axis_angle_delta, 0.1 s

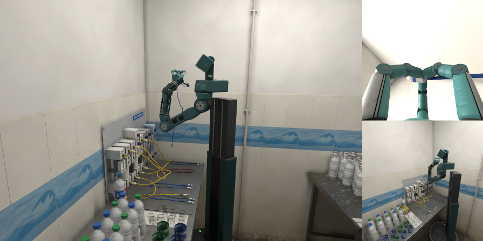R 73 -328 870, -58 -64 50, 48 -77 -43, 9, tips 0 -9 134, 8 5 133, -17 10 138. Base. Camera 1080 1274 849, -53 -83 -20, -84 54 1

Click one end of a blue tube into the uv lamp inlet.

position: 0.0 0.0 0.0; gripper: 0.0; thumb: 0.0 1.2 -0.9; index: -1.8 -1.0 -1.6; middle: 2.8 -1.5 -2.4
base: 0.0 0.0 0.0
